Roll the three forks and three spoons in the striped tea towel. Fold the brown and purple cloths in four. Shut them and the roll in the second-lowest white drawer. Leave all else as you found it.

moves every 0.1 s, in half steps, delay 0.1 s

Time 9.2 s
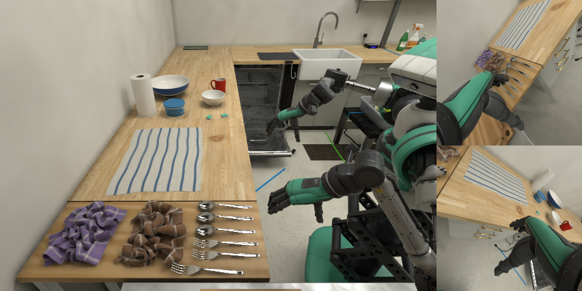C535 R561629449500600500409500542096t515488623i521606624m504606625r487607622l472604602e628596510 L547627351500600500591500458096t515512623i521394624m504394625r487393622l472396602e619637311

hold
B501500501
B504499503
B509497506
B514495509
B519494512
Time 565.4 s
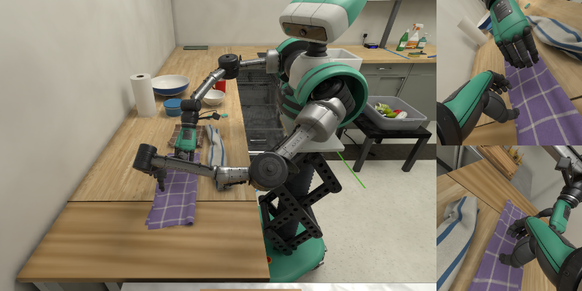C535 R468648427493600499495499400050t515515624i521579625m504579625r488580621l472581609e509583526 L446651407500600502513501401050t515486624i521421626m504420625r488420621l472419609e528607368

R498522449501486501500 L488528557497514500500
R497510473 L496514531499508501500
R500502492
hold
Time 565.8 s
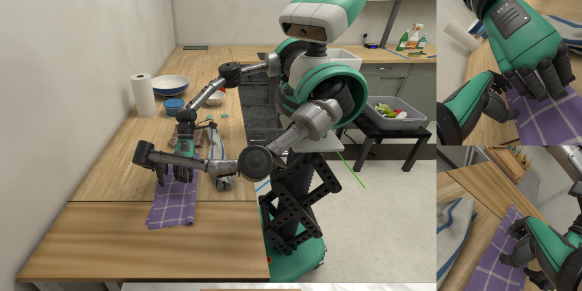C535 R467652418492600500503500400050t515515624i521579625m504579625r488580621l472581609e510589512 L444656417500600500504500400050t515486624i521421626m504420625r488420621l472419609e523607377

R501500501
L500500500
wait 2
R499500501
hold
R500500500500498500500
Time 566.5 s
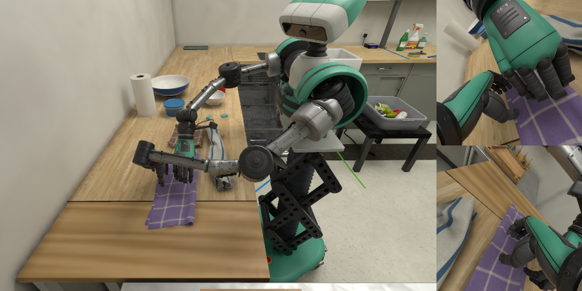C535 R467652419492600499503500400050t515515624i521579625m504579625r488580621l472581609e510589513 L444656417500600500504500400050t515486624i521421626m504420625r488420621l472419609e523608377

R500498500
hold
R503506500 L503504500
R506520500501500499500 L506514500
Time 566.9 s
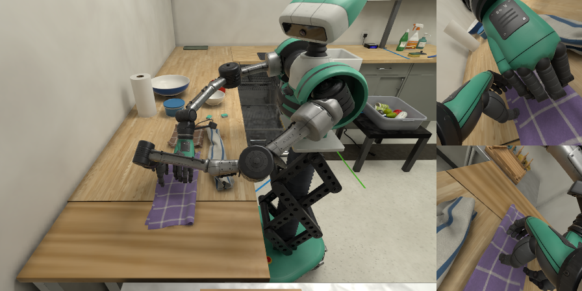C535 R467652419492600499504500400050t515515624i521579625m504579625r488580621l472581609e510589512 L444656417500600500504500400050t515486624i521421626m504420625r488420621l472419609e523608377

R508532500501500496500 L506520500
R510536498 L506522500
R508528500500500497500 L506516500
L503508500
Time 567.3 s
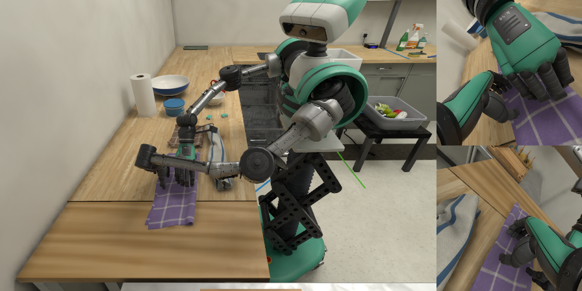C535 R468658418494600500504500400050t515515624i521579625m504579625r488580621l472581609e511592511 L445660417500600500504500400050t515486624i521421626m504420625r488420621l472419609e524609377

R503502500
hold
R500500500
R500502500 L501502501
